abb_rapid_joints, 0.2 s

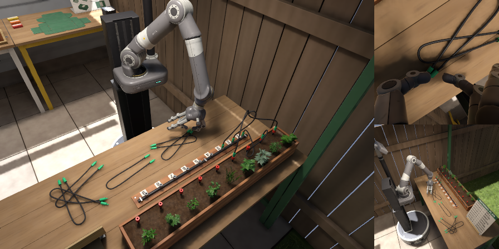R joints -44 38 -21 118 -2 42 126, 450 149 864, -10 -19 -98, -46 -86 22, 24, tips 0 -25 158, 30 125 157, 0 23 160, -30 125 157. Torso joints 800. Base. Camera 1258 -405 1873, -59 39 -70, 52 85 4
MoveAbsJ [-43.8,38.5,-20.8,118.3,-1.6,41.7,125.6], vmax, fine, tool0;
g_MoveTo 24.0;
Set_thumb [0.0,-24.8,157.7];
Set_index [30.3,124.6,157.1];
Set_middle [0.0,22.5,160.0];
Set_ring [-30.3,124.9,156.6];
Set_torso [799.7];
Set_base [0.0,0.0,0.0];

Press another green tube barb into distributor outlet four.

MoveAbsJ [-44.4,40.2,-21.5,116.3,-0.2,44.2,128.6], vmax, fine, tool0;
g_MoveTo 23.8;
Set_thumb [0.0,-24.6,157.6];
Set_index [30.3,124.5,157.5];
Set_middle [0.0,22.7,160.1];
Set_ring [-30.3,124.6,156.7];
Set_base [0.1,0.0,0.0];
